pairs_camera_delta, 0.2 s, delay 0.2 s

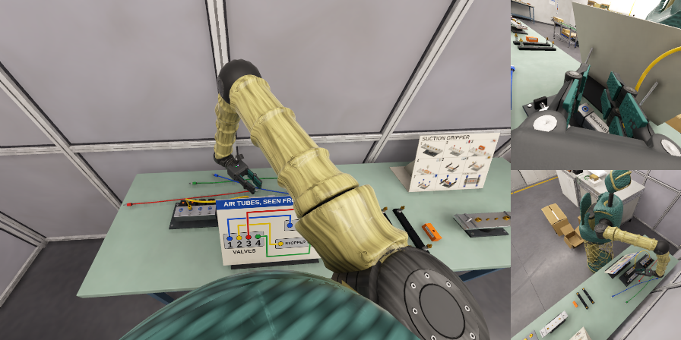R -2 69 847, 69 59 -41, -72 50 -48, 31. Base. Head -30 46. Camera 834, 0 -69 -72

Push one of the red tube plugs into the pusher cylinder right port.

position x=-2 y=-11 z=+52 rotation rx=-0.7 ry=-12.0 rz=-13.8 | base forward=+0 left=+0 turn_left=+0.0
